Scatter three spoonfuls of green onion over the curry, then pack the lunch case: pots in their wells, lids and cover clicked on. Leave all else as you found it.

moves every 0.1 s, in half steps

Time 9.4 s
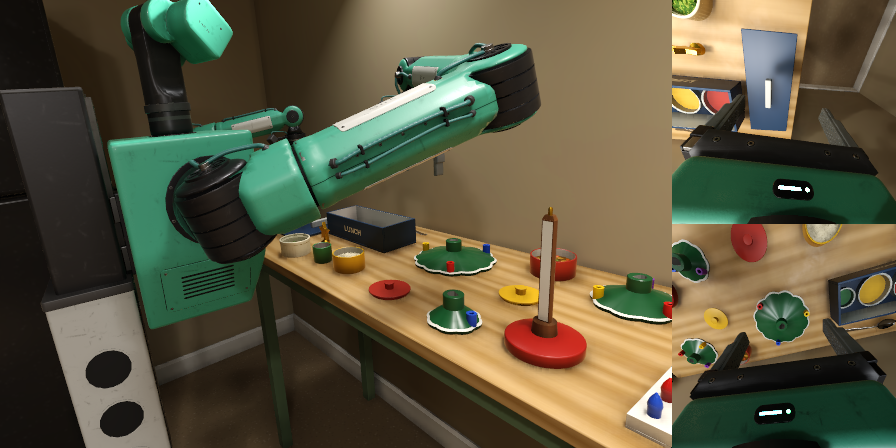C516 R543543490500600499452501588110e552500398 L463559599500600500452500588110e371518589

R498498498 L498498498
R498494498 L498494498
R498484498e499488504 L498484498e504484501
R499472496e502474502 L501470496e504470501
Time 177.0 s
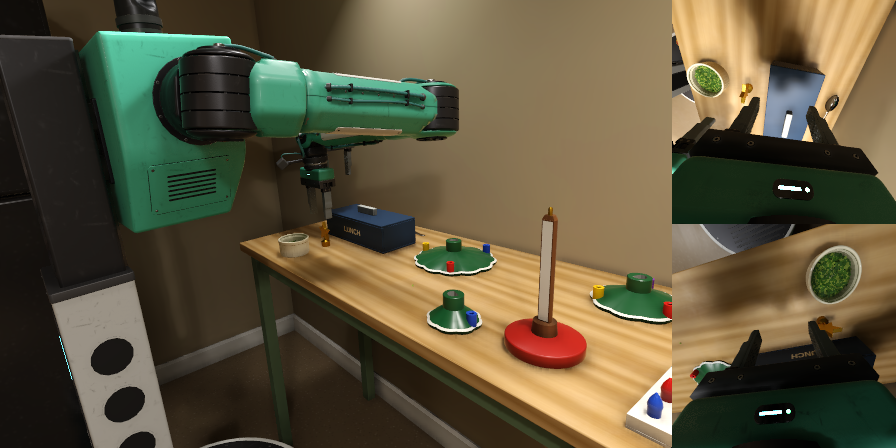C516 R481571523500600500449500586070e541507453 L495553574500600500584500554070e407477596

hold
hold
hold
L501498496
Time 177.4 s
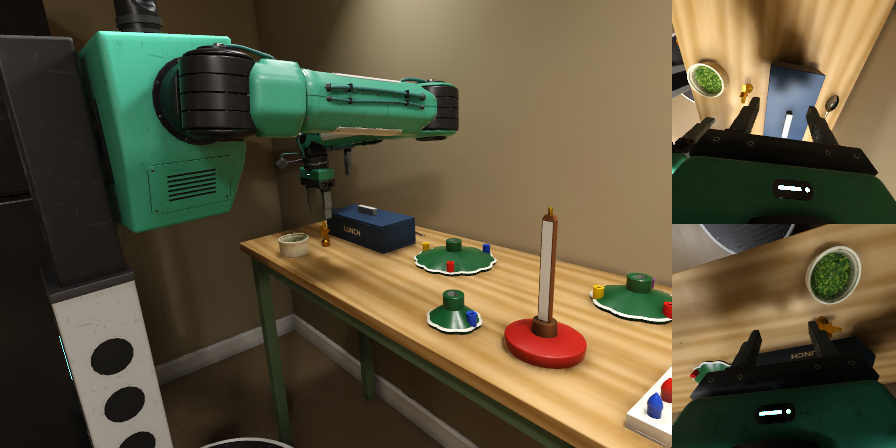C516 R480571523500600500449500586070e541507453 L495553574500600500584500555070e407477596

hold
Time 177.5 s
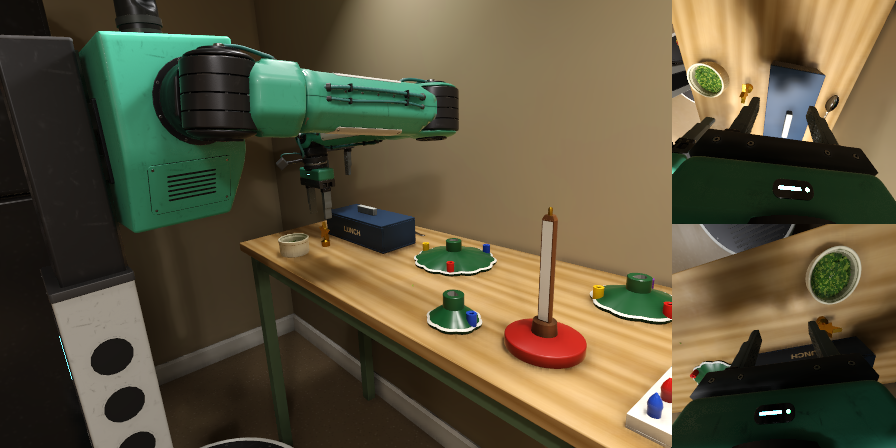C516 R480571523500600500449500586070e541507453 L495553574500600500584500555070e407477596

hold
hold
hold
hold
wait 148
done
